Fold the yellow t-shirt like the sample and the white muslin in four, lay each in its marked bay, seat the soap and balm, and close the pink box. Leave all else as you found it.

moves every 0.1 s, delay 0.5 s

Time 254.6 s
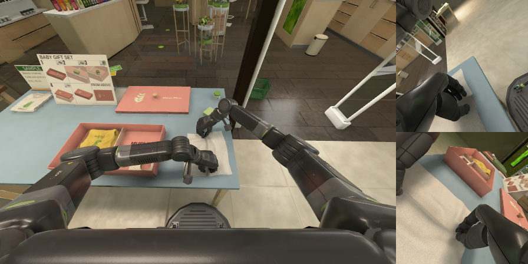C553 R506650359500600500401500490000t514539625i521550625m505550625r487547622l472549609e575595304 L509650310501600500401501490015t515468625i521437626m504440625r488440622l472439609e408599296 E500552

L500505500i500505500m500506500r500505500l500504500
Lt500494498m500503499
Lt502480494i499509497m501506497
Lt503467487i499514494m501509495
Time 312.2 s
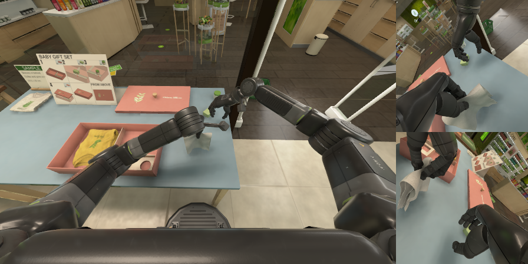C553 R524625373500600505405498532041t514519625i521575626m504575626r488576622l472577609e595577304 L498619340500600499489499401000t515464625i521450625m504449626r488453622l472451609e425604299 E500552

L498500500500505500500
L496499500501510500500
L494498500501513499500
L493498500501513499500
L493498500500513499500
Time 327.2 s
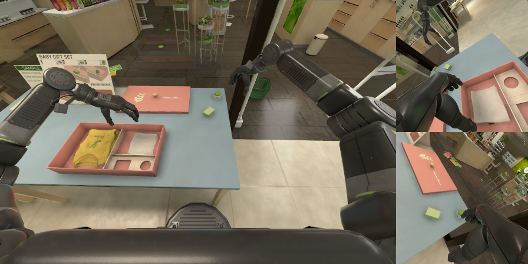C553 R548597394500600501449499586083t515498625i521596625m504596626r488596622l472597606e598561306 L418606349503600501403503477089t515505625i521401625m504402625r487402622l472402606e373577274 E500552

hold
hold
hold
hold
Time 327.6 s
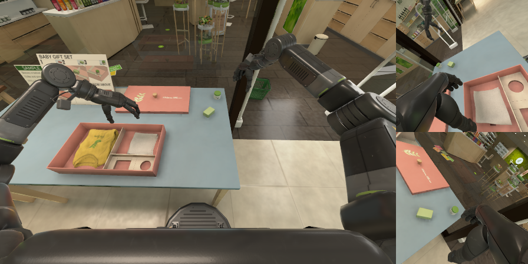C553 R551594397500600500458500591083t515498625i521596625m504596626r488596622l472597606e597559307 L419603349500600500405500470089t515505625i521401625m504402625r487402622l472402606e372574274 E500552

R501501499
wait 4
Rt500497500i501503500m500502500r500493500l501499501
Rt500494500i502507500m501505500r500466491l502480504
Rt500492499i502508499m502508500r502448468l506452493
Rt500493499i502505499m502508500r502457451l507446467
Ri501503499r502482459l504467451
Rr501497478l501491465
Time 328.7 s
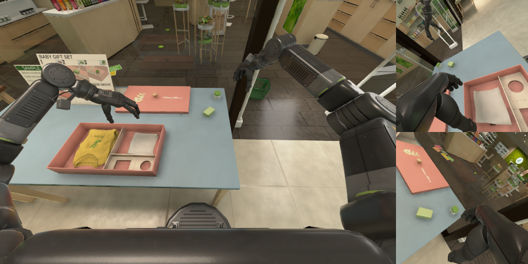C553 R551594397500600500458500591083t515498625i521596625m504596626r488596622l472597606e597559307 L419603349500600500405500470089t515505625i521401625m504402625r487402622l472402606e372574274 E500552

Rl499502485
Rr500499497l500501496
hold
Rr500500499 Lt500501500i501498500m501498500r500507500l500501500
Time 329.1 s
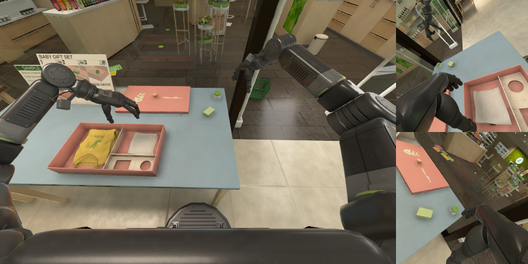C553 R551594397500600500458500591096t515488623i524605624m506606626r490541575l479537576e597559307 L419603349500600500405500470089t515505625i521401625m504402625r487402622l472402606e372574274 E500552

Lt500504499i502495499m501496500r501531493l502519504
Rl501501499 Lt500506499i502495499m502494500r502552471l505548493
Lt500506499i502495499m502494500r502546450l506555467
Lr502524458l504533451
Lr501505479l501509465
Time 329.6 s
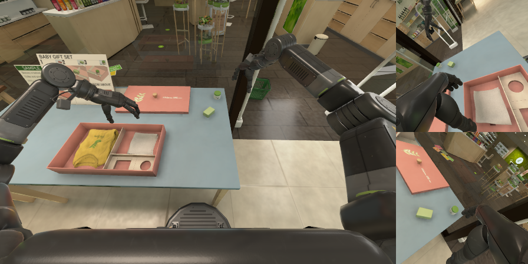C553 R551594397500600500458500591096t515488623i524606624m506606626r490540567l478538560e597559307 L419603349500600500405500470089t515505625i521401625m504402625r487402622l472402606e372574274 E500552

Ll500499487
Lr500500498l501500498
Lr500500498l501500498
Lr500500498
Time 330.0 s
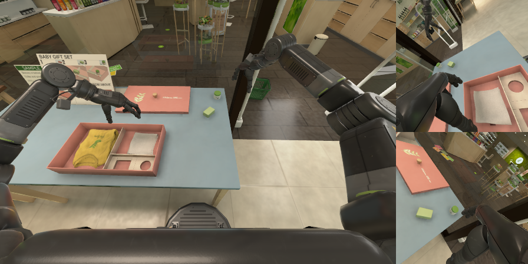C553 R551594397500600500458500591096t515488623i524606624m506606626r490540566l479539559e597559307 L419603349500600500405500470096t515511623i523395624m506396625r489455591l478453597e372574274 E500552

Lr500500498
Lr500500498l500499499
Lr500500498
hold
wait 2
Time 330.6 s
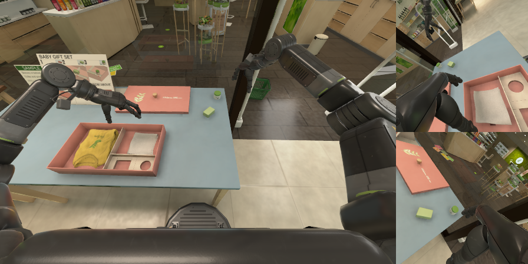C553 R551594397500600500458500591096t515488623i524606624m506606626r490540566l479539559e597559307 L419603349500600500405500470096t515512623i524394624m506394625r490460568l479462561e372574274 E500552

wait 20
B502503501
B510511505
B521523511
B531532516
B535537518
B532534516
B524526512
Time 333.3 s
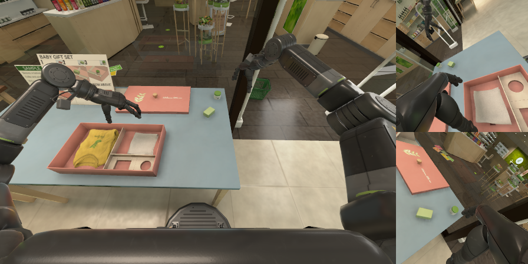C553 R551594397500600500458500591096t515488623i524606624m506606626r490540566l479539559e597559307 L419602349500600500405500470096t515512623i524394624m506394625r490460567l479461560e372574275 E500552

B512513507
hold
hold
hold
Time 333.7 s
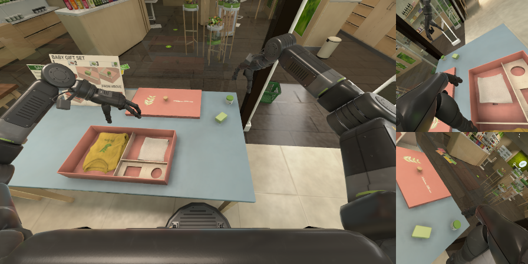C553 R551594397500600500458500591096t515488623i524606624m506606626r490540566l479539559e600559304 L419603349500600500405500470096t515512623i524394624m506394625r490460567l479461560e375574273 E500552

hold
hold
hold
hold
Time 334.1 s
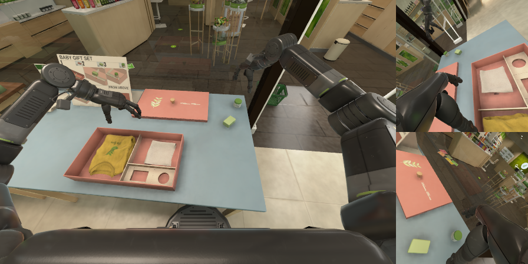C553 R551594397500600500458500591096t515488623i524606624m506606626r490540566l479539559e597559307 L420602349500600500405500470096t515512623i524394624m506394625r490460567l479461560e372574274 E500552

hold
hold
R500503499e499505501 L500503499
R500509499e497518502 L500509499e502514502
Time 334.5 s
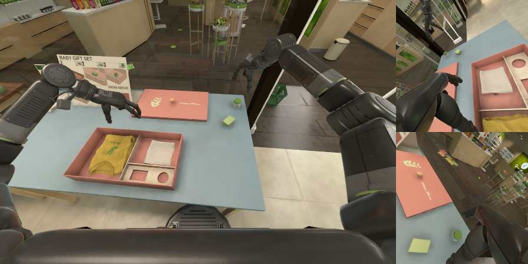C553 R551594397500600500458500591096t515488623i524606624m506606626r490540566l479539559e597559307 L419603349500600500405500470096t515512623i524394624m506394625r490460567l479461560e372574274 E500552

R500518499e495533503 L500517499e504527503
R500526500e494542503 L501526500e505535503
R500530500e494543503 L501529500e504534503
R500527500e496538503 L500527500e502530502
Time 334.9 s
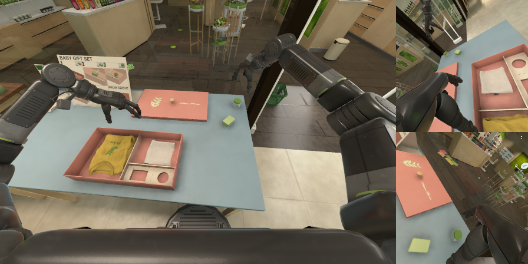C553 R551594397500600500458500591096t515488623i524606624m506606626r490540566l479539559e597559307 L419603349500600500405500470096t515512623i524394624m506394625r490460567l479461560e372574274 E500552

R500524499e497534504 L500524499499500500500e501528503
R500522499500500500500e498532504 L500522499e501527503
R500522499e497532504 L501522499e501528503
R501520499e497532505 L501520499e500526503
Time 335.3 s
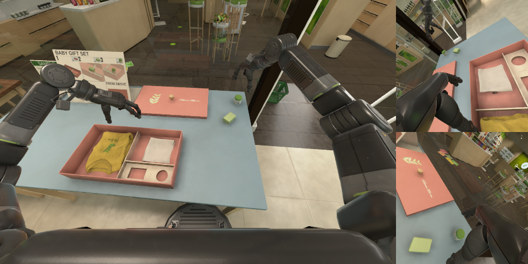C554 R551596395500600500458500591096t515488623i524606624m506606626r490540566l479539559e595567306 L419605347500600500405500470096t515512623i524394624m506394625r490460567l479461560e374579273 E500552

R500516499e497531505 L501517499501500500500e500526503
R500511499e496528506 L500511499e499523504
R500503499e496517504 L500504499e500514503
hold
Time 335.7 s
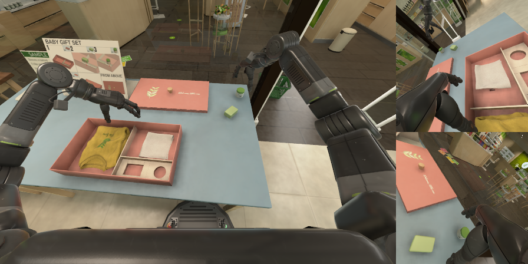C555 R551596392500600500458500591096t515488623i524606624m506606626r490540566l479539559e594572304 L419604344500600499405500470096t515512623i524394624m506394625r490460567l479461560e374581271 E500552

hold
hold
hold
hold
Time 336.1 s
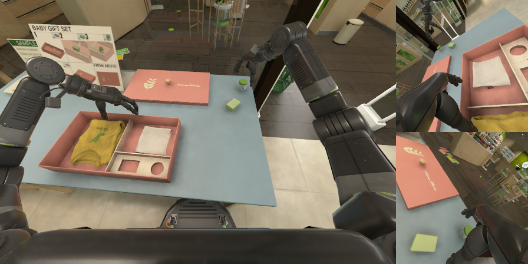C557 R551593389500600500458500591096t515488623i524606624m506606626r490540566l479539559e593573302 L419601341500600500405500470096t515512623i524394624m506394625r490460567l479461560e374581268 E500552

hold
hold
hold
hold
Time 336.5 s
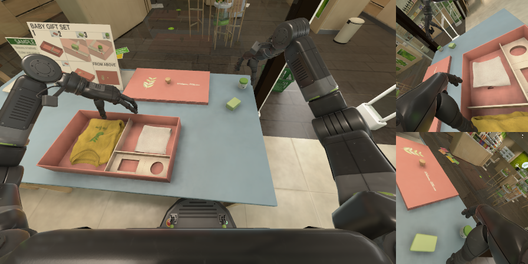C557 R551592389500600500458500591096t515488623i524606624m506606626r490540566l479539559e593574302 L419601340500600500405500470096t515512623i524394624m506394625r490460567l479461560e374581268 E500552

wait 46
R502500503500501500500t500508502i500494502m500498500 L508498500500499500500t500495501i500505501m500502500
R504501507500502500500t500511502i500491502m500492500 L516496501500498500500t500493502i500504501m500501500
R505501510500502500500t500509501i500493501m500489500 L522494501500497500500t500489503i499506502m500504501r500499498l500500499
R505502511501502500500t500505500i500496500m500490500 L525494502500497500500t500499500i500501500m500504500r500499499
R505501512501503500500t500503500i500498500m500496500 L528493502500496500500
R506503513500503500500i500497500m500498500 L530493503500496501500t500504499r500500501
R506503514500503500500i500501500 L532493503500496500500l500500501
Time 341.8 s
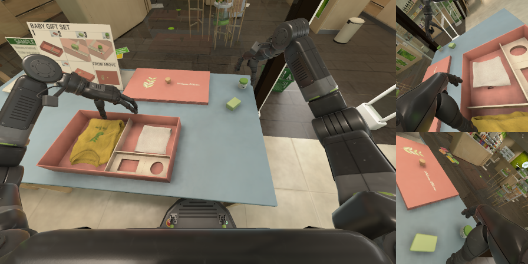C557 R552592389500600500459500591096t515492624i524603625m506605626r490540566l479539559e592574303 L421600341500600500405500469096t515510624i524397625m506395625r490460567l479461560e375582270 E500552

R506504514500504499500t500506501i500499500m500497500r500500499 L533493504501495500500
R507505514501504499500t499500500m500500499 L535495504501495500500
R507506514501504500500t500502500i499500500m500499500 L537496504500495500500
R507506514501504500500t500508500i500497500m500496500r500500498l500500498 L538498505500495500500
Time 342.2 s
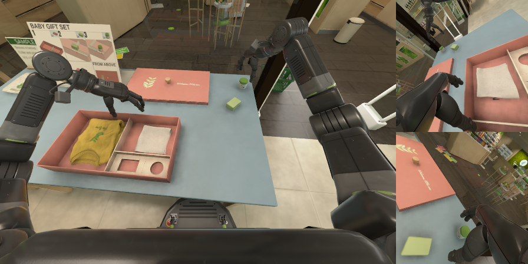C557 R553593393500600500462500592081t515499624i524596626m506594626r490540566l479539559e590573304 L430598341500600500406500465091t515506625i524400626m506399626r490460565l479461559e377583273 E500552

R506506514500504500500t501516500i500494501m500492500r500500497 L539500505500495500500
R505507513500503500500t500496500i500499500m500502500r500500501l500500501 L539501506501495500500
R506507513501503500500t500490499i500501499 L539501506501495500500
R506508512501504500500 L538500506500494500500
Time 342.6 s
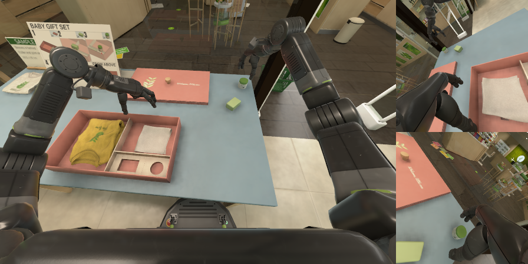C557 R556594400500600500467500594076t515502625i524595626m506593625r490540566l479539559e586570307 L444595343500600500409500459094t515508624i524399625m506399625r490460566l478461560e384584282 E500552

R506509511 L538500506500494500500
R504511510500503500500 L536500507500495500500
R504512509500503500500 L534501507501496500500
R503513509501503499500 L533501507501496499500
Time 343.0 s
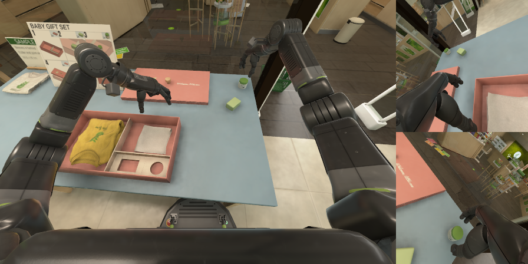C557 R558596405500600499471501596063t515512625i523591626m506588625r490540564l479539558e582568309 L458595346500600500412499453094t515508624i524399625m506399625r490460566l478461560e391586288 E500552

R504513508501503499500 L531501506501495499500
R503512507 L529500506500495500500
R503511505500502500500 L526500505500496500500
R502510504500502500500 L524501505501497500500
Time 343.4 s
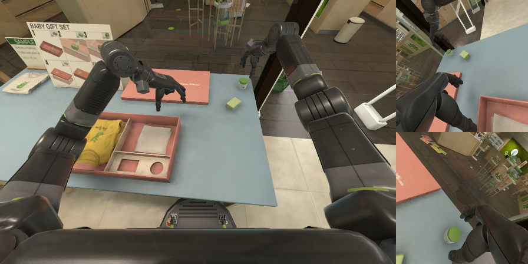C557 R560600410500600500475500597077t515500624i524593625m506593625r490540566l479539560e576565312 L474595349499600499416499446093t515508624i524399625m506399625r490460566l478461560e403586297 E500552

R502510503500502500500 L520501504501498500500
R501506502 L512500503
L505500501
hold
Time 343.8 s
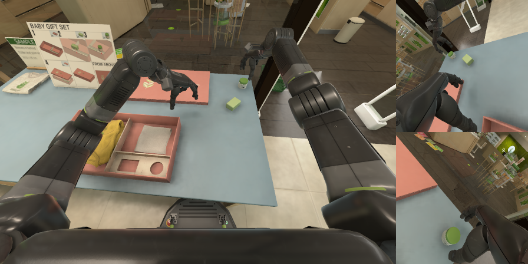C557 R561605413500600500478500598078t515500624i524593625m506593625r490540566l479539560e573564313 L485595351500600500419500441093t515508624i524399625m506399625r490460566l478461560e410586301 E500552

R500500499
hold
hold
hold
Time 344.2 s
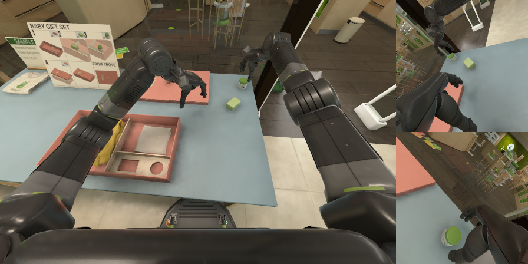C557 R562609415500600500480500598078t515500624i524593625m506593625r490540566l479539560e569562314 L493595353499600500421499439093t515508624i524399625m506399625r490460566l478461560e416585304 E500552

hold
R499500499 L499501498
hold
hold
L499500499500499500500
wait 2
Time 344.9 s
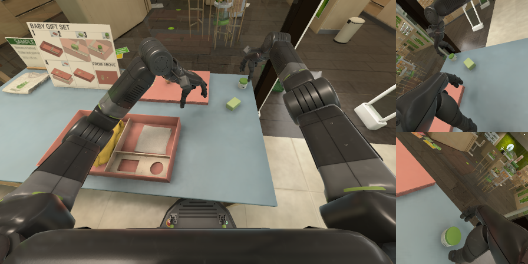C557 R562608415500600500481500598078t515500624i524593625m506593625r490540566l479539560e569561314 L493595353500600500421500439093t515508624i524399625m506399625r490460566l478461560e416585304 E500552

R500502498t500506500i500495500m500495500
R500504499
R501507499i500496500m500495500
R500508499t500508500i500496500r500500499l500500499
R500510499t500501500i500499500m500499500r499500500l500499500
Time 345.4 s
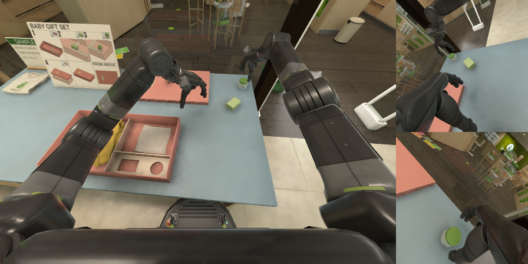C557 R562608415500600500481500598078t515500624i524593625m506593625r490540566l479539560e568561314 L492595353500600500421500438093t515508624i524399625m506399625r490460566l478461560e416586304 E500552

R500510499t500499500r499500500
R500509500r500500501
R500510499t500498500r501500500
R500510499
